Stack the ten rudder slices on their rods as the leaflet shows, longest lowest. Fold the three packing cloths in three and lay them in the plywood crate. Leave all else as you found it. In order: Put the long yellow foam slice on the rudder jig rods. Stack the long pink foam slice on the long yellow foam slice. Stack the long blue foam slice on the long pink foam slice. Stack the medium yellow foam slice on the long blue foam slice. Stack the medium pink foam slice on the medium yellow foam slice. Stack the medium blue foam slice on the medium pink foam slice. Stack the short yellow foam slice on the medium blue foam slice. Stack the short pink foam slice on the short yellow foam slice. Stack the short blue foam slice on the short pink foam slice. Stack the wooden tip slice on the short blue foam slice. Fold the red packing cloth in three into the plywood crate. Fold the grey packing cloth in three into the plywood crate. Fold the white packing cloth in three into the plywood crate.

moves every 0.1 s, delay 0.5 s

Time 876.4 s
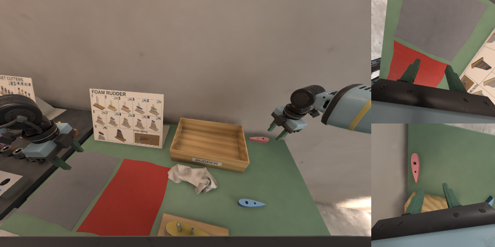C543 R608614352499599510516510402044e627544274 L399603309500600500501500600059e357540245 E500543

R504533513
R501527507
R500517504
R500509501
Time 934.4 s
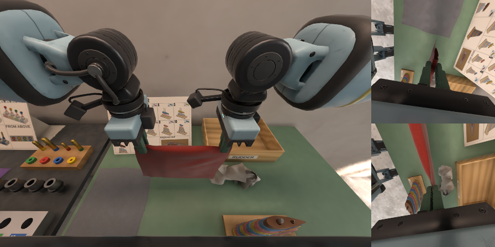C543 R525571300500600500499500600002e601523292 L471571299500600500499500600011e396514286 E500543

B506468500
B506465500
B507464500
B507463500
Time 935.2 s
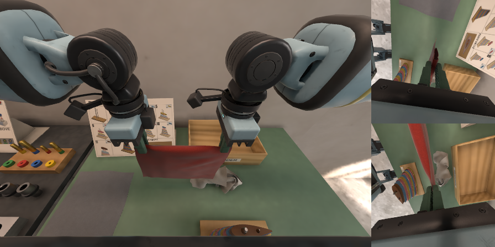C543 R525571300500600500499500600002e601523292 L471571299500600500499500600011e395514285 E500543

B506464501
B506466501
B506468500
B506470500
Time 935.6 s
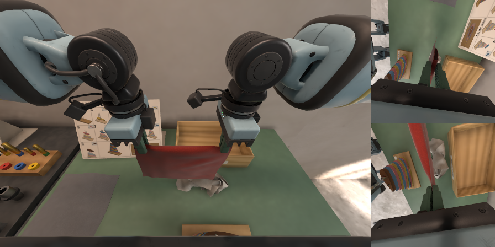C543 R525571300500600500499500600002e601523292 L471571299500600500499500600011e395514285 E500543

B505473500
B504477500
B503481500
B503485500
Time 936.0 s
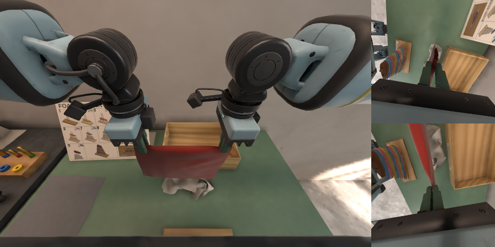C543 R525571300500600500499500600002e601523292 L471571299500600500499500600011e395514285 E500543

B502489500
B501493500
hold
hold
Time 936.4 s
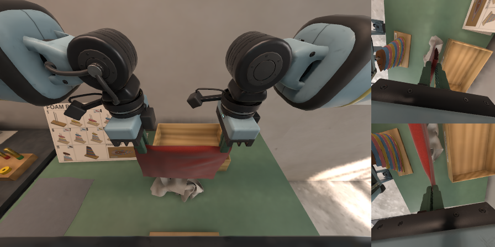C543 R525571300500600500499500600002e600523292 L471571299499600500499500600011e395514285 E500543

hold
hold
hold
hold
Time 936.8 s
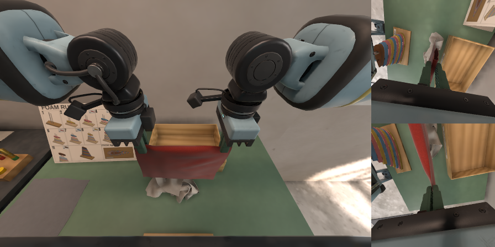C543 R525571300500600500499500600002e600523291 L471571299499600500499500600011e395514285 E500543

hold
hold
hold
hold
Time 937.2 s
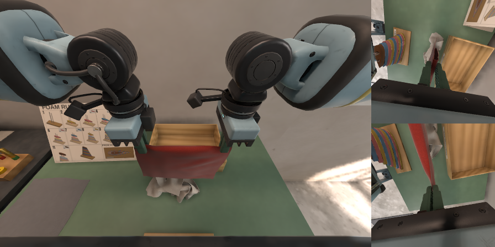C543 R525571300500600500499500600002e601523291 L471571299500600500499500600011e395514285 E500543

hold
R501499507 L501499507
R501497515 L501497515
R502496525 L502496525
R503495533 L503495533
R503495539 L503495539
R502495542e491500505 L503495541e514500509
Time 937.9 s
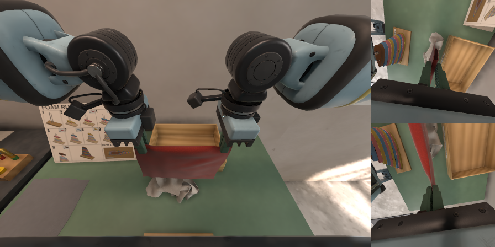C543 R525570301500600500499500600002e601524292 L471571300500600500499500600011e396514286 E500543

R502497543e489499505 L502497542
R501499543 L501498543
R500501543 L501501543
R500503544 L500503543
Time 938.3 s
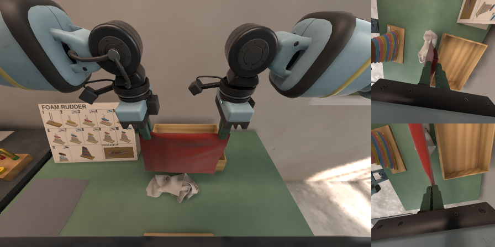C543 R526568314500600499499501600002e599525293 L472569313500600500499500600011e399515289 E500543

R500505543 L500505543
R499507542e478505508 L499507542
R499511541e476504508 L500511541
R499515540 L500516540
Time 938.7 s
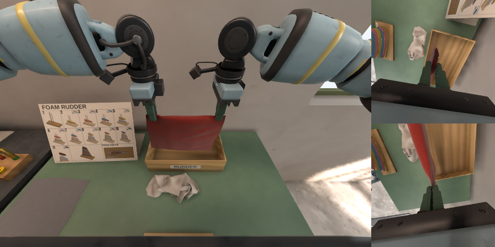C543 R527568333500600499499501600002e593526296 L473568331499600500499500600011e407517293 E500543

R499522537 L500522536
R499527534 L500526533
R499532530 L500531530
R499533526502500500500 L500534526
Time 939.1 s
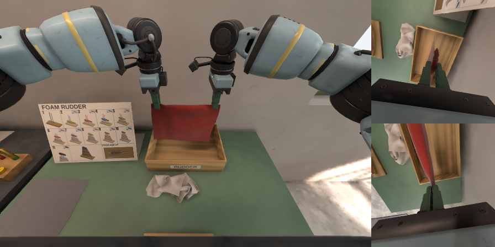C543 R527571351500600499499501600002e583528300 L473571349499600499499501600011e416521298 E500543

R499533521 L500534521
R499531515 L500531515
R499524509 L500523509
R499516504 L500515504
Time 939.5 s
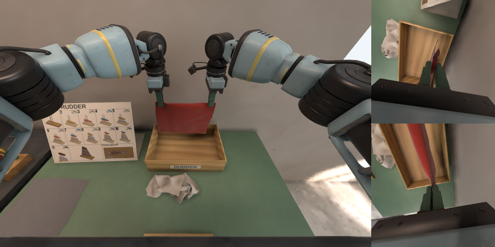C543 R527582365500600498500502600002e571534303 L473582363499600499499501600011e427529302 E500543

R500507501 L500507501501500500500
R500502500
hold
hold
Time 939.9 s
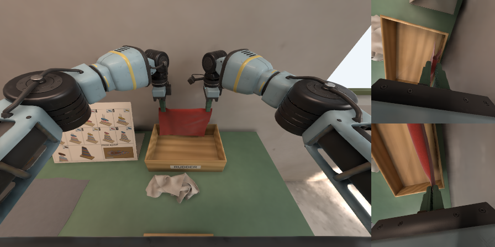C543 R526594372500600500500500600002e564542304 L472595370499600499499501600011e434538304 E500543

hold
L500500500
hold
hold
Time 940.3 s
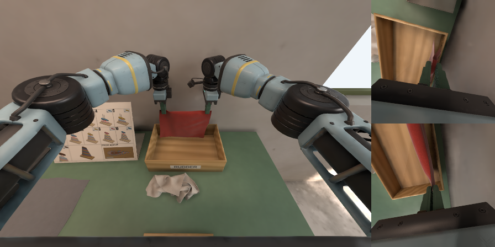C543 R526596372500600500500500600002e564543305 L472597371499600500499500600011e434539304 E500543

hold
hold
hold
hold
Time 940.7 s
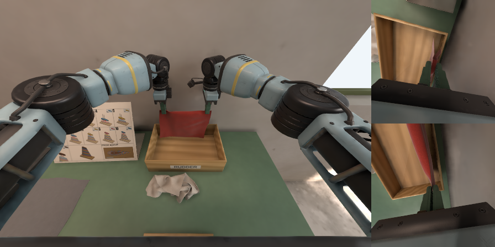C543 R526596372500600500500500600002e564543305 L472597370499600500499500600011e434539304 E500543

hold
R500501500
R500504499 L500503499
R500507498e503500500 L500507498
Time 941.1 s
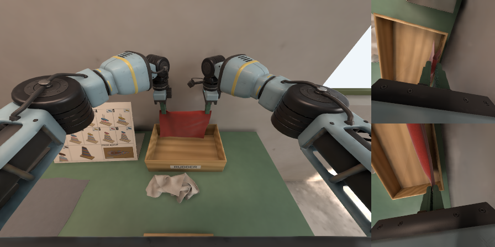C543 R526596372500600500500500600002e564543305 L472597370499600500499500600011e434539304 E500543

R500510494e508501500 L499511494
R500512490e513503500 L499513490
R499514486 L499514487
R499515485 L499514486
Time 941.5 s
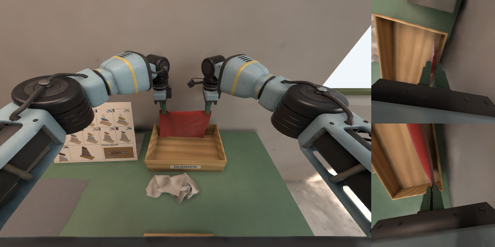C543 R526597372500600500500500600002e564543305 L472597370499600500499500600011e434539304 E500543

R499514485 L499514485
R499514485 L499514485
R499515485 L498514485
R499515485499500500500 L499515486e488500498
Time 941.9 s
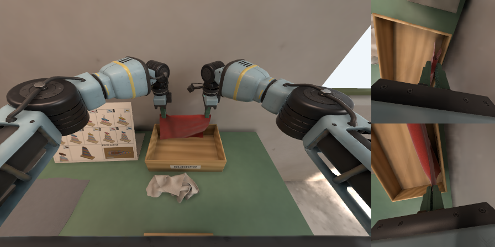C543 R526602368500600500499500600002e569545305 L472603367499600500499500600011e428541304 E500543

R499514485 L499515486
R499514485 L499514486
R499514485 L499514486
R499515485e509504498 L499515485
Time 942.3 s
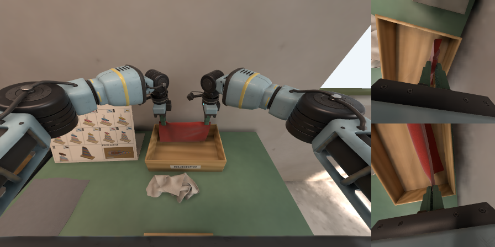C543 R526609362500600501500499600002e576548304 L472609360500600500499500600011e421542303 E500543

R499515486e509503497 L499515485
R499514486 L499515486
R499514486 L499514487
R500512488 L499512488
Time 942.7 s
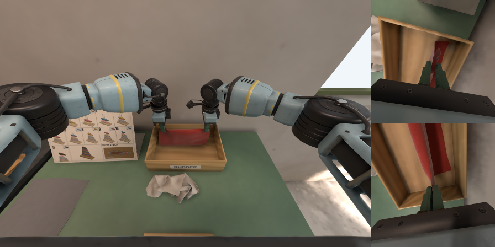C543 R525614355501600500499500600002e580550303 L471615354499600500499500600011e417542302 E500543

R500509491 L499508492
R500505495 L499505495
R500503497 L500503497
hold
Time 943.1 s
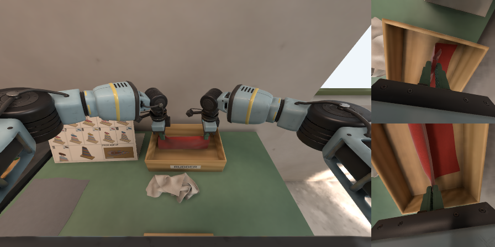C543 R525621349500600500499500600002e583552302 L471621348500600500499500600011e414545301 E500543

R500500500
L500500500
hold
hold
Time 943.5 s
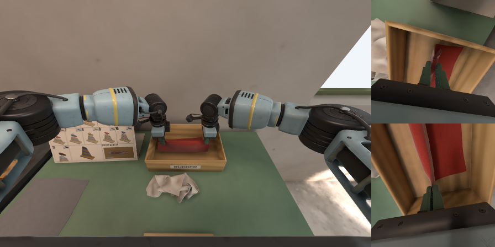C543 R525623347500600500499500600002e585554301 L471624345500600500499500600011e412545301 E500543

R500501503 L500501503
R499501507 L499501506
R499503513 L499503511
R498504518 L499504516
R498506520 L498506518
R498507521 L498507519
R498509521 L498510519
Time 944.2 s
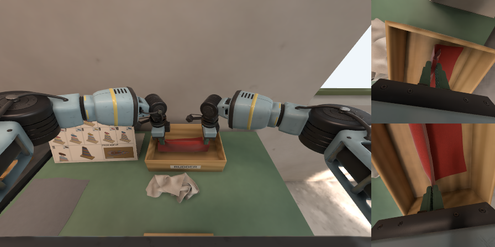C543 R524624348500600500499500600002e584554302 L471624346500600500499500600011e413546301 E500543

R498511520 L499512518
R498513518 L498513516
R498515517 L498515514
R498516516 L498516512
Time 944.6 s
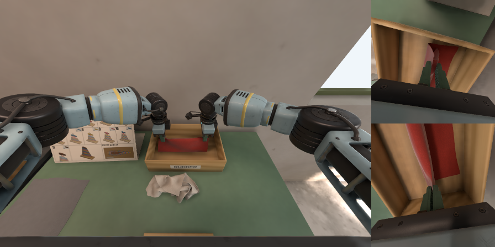C543 R524626355500600499499501600002e577556303 L470626353500600500499500600011e417549302 E500543

R498518514 L498518510
R498518511501500500500 L498517509
R498517508 L499516507
R499512505 L500512504
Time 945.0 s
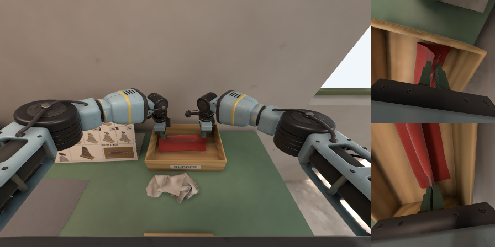C543 R523631363500600499499501600002e567561304 L469632360500600500499500600011e423554303 E500543

R499508503 L499508502
R500504502
L500502500
hold
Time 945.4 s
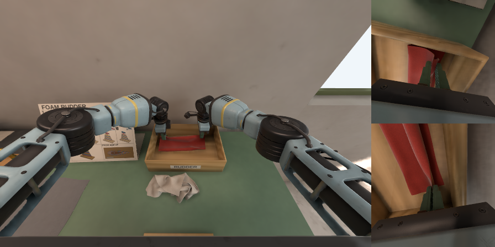C543 R522638368500600499499501600002e557566303 L468639364500600500499500600011e429560303 E500543

R500500500
hold
R500500500500500500519 L500499500500500500521
hold
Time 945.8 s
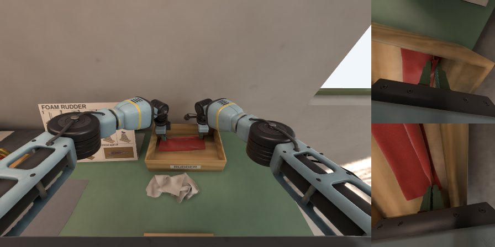C543 R522642369500600500499500600002e554567302 L468642365500600500499500600011e430561303 E500543

hold
hold
hold
hold
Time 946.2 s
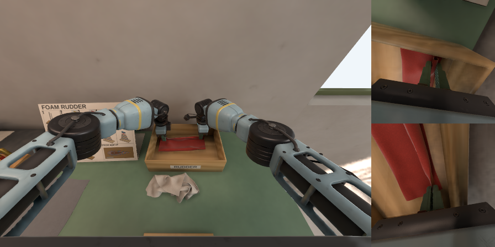C543 R522642369500600500499500600005e554567302 L468642365500600500499500600013e430561303 E500543

R500494500 L500495500
R500487501 L500488501
R500477501 L500477501
R500471500e513481504 L500471500
R500467497e517477504 L500466497
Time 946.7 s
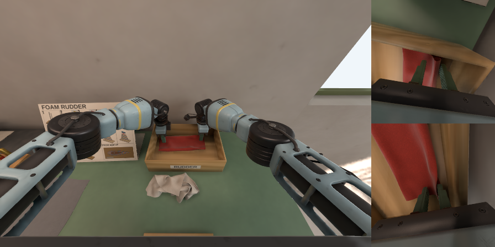C543 R522642369500600500499500600021e554567302 L468642365500600500499500600032e430561303 E500543

R500465494 L501465494
R501465490 L500464491
R500465488 L500465488
R500468484 L500468484
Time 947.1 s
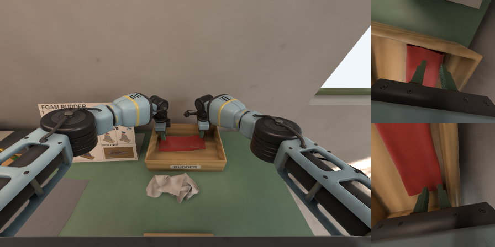C543 R522633370500600500499500600021e558562303 L468633365500600500499500600032e427556304 E500543

R500470480 L500471480
R501475478e523483497 L500475478e482479494
R501479478e520484497 L500479479
R501486483 L500485483
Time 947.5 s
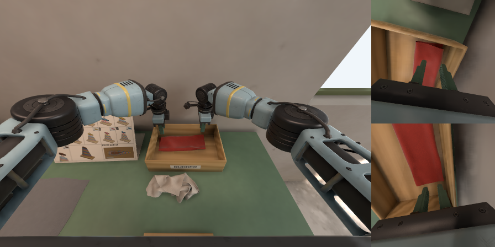C543 R522618366500600500499500600021e567553305 L468618362500600500499499600032e421547303 E500543

R500492489 L500491489
R499495496
R500499499 L500499499
hold
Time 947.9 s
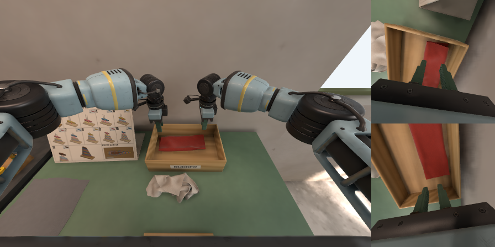C543 R522606357500600501499499600021e577546304 L468607353500600501499499600032e413538301 E500543

hold
R501500493500500500522 L501500493500500500512
R501500483 L502500485
R502500471 L502500474
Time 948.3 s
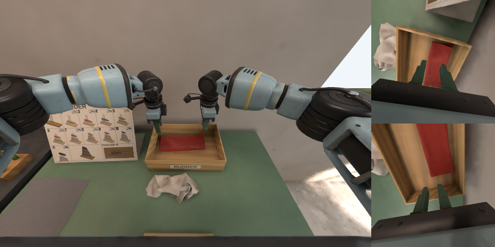C543 R522604354500600500499500600021e579544303 L468605350500600500499500600032e411536300 E500543

R503500461 L502500465
R504500455e525496492 L502501459
R504500453e524495491 L503501457
R503500455e520496492 L503501460
R503500460e516498493 L503501465499500500500
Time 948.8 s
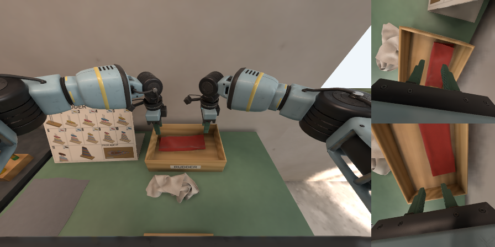C543 R522604350500600500499500600043e584544302 L469604345500600500499500600044e408535299 E500543

R502501471e511499495 L502501473
R501500482 L501500483
R500500491 L500500492
R500500497499499500500 L500500498
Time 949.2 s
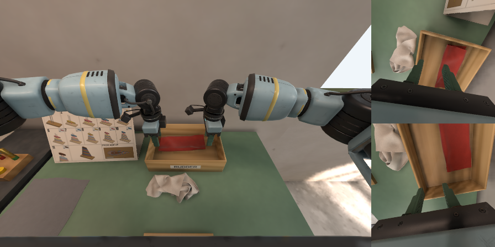C543 R524604331500600501499499600043e595543298 L470605328500600501499499600044e401533296 E500543

hold
hold
hold
B500502500
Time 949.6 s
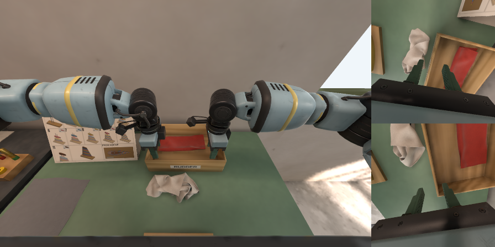C543 R525604320500600501499499600043e598543297 L471605318500600500499500600044e399533295 E500543

B499505500
B498509500
B497512500
B496516500
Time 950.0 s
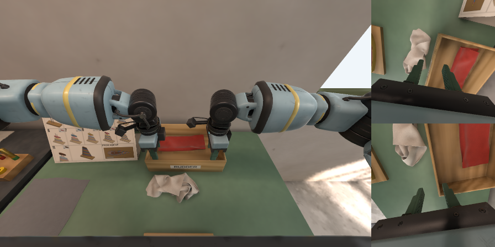C543 R525604320500600500499500600043e598543297 L471605318500600500499500600044e399533294 E500543

B495519500
B495523499
R499500500 B495525499
B494528500
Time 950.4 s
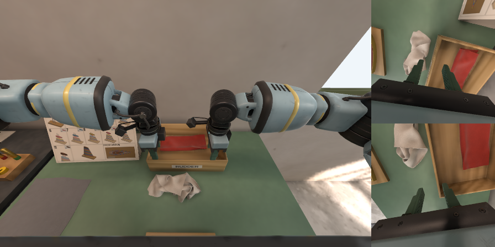C543 R525604320500600500499500600043e598543297 L471605318500600500499500600044e399533294 E500543

B493530500
B492532500
B492534499
B492536499
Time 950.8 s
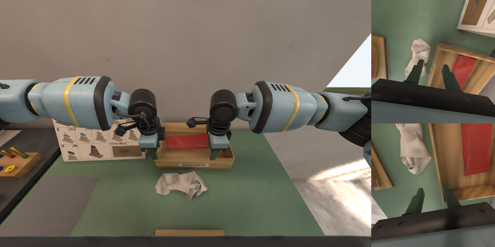C543 R525604320500600500499500600043e598543297 L471605318500600500499500600044e399533295 E500543

B492538499
B491539500
B491539500
B491539500
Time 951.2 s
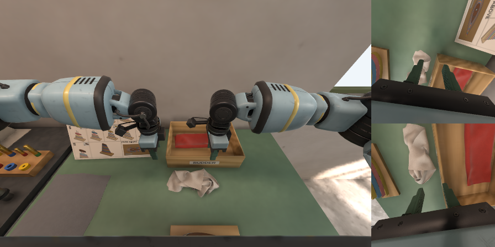C543 R525604320500600500499500600043e598543297 L471605318500600500499500600044e399533295 E500543

B491539499
B491539499
B492538500
B492537500
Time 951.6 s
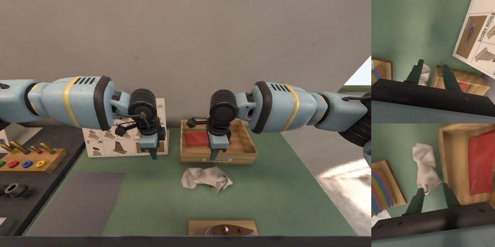C543 R525604320500600500499500600043e598543297 L471605318500600500499500600044e400533294 E500543

B492536499
B492534499
B493532500
B493529500
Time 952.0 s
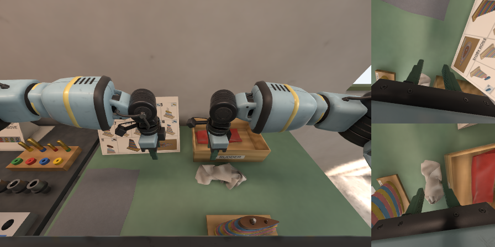C543 R525604320500600500499500600043e598543297 L471605318500600500499500600044e400533295 E500543

B494527500
B494524500
B495521500
B496518499
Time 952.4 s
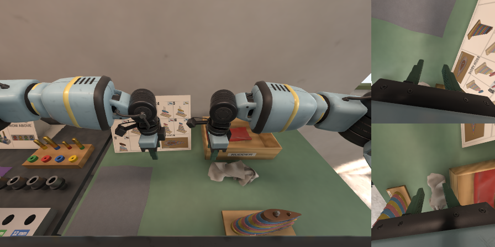C543 R525604320500600500499500600043e598543297 L471605318500600500499500600044e400533295 E500543

B497515499
B497512500
B498508500
hold
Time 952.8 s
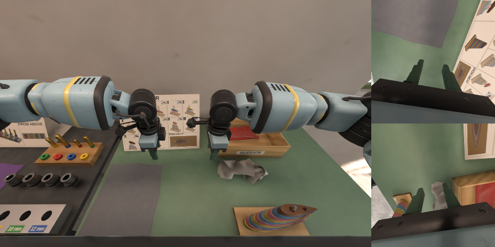C543 R525604320500600500499500600043e598543297 L471605318500600500499500600044e400533295 E500543

B500501500
hold
B500502500
B499503500
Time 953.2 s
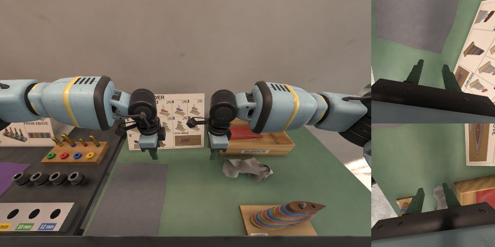C543 R525604320500600500499500600043e598543297 L471605318500600500499500600044e400533295 E500543

B499504500
B499505500
B499506500
B498506500
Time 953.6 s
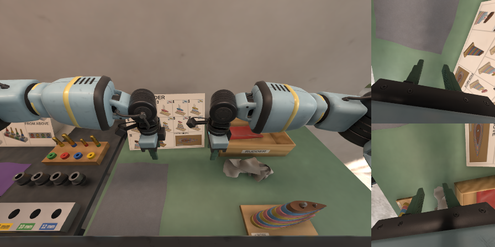C543 R524605320500600500499500600043e597543297 L470605318500600500499500600044e399533294 E500543

B498507500
B498508500
B498508500
B498508500
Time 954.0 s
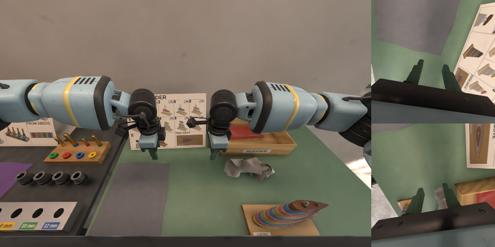C543 R525604320500600500499500600043e598543297 L471605318500600500499500600044e399533294 E500543

B498509500
B498510500
B498510500
B498510500
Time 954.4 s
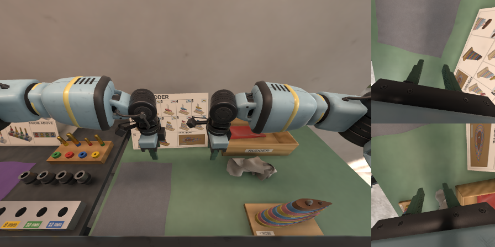C543 R525604320500600500499500600043e598543297 L471605318500600500499500600044e399533295 E500543

B498510500
B498511499
B497511499
B497511500
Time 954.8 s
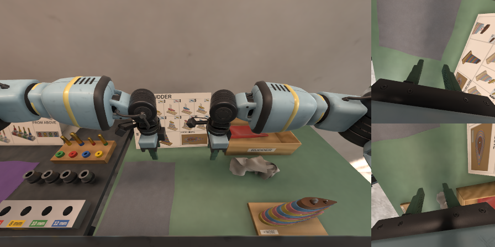C543 R525604320500600500499500600043e598543297 L471605318500600500499500600044e399533295 E500543

B498510500
B498510500
B498510500
B498510500
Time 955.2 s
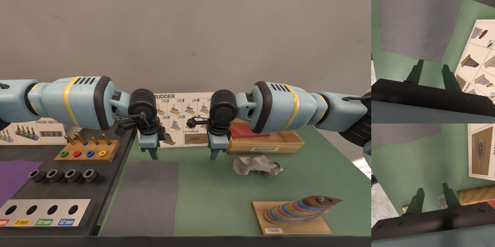C543 R525604320500600500499500600043e598543297 L471605318500600500499500600044e399533294 E500543

B498509500
B498508500
B498508500
B498508500
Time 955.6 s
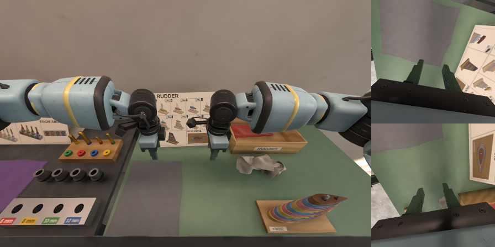C543 R525605320500600500499500600043e598543297 L471605318500600500499500600044e399533294 E500543

B498507500
B499506500
B499505500
B499504500
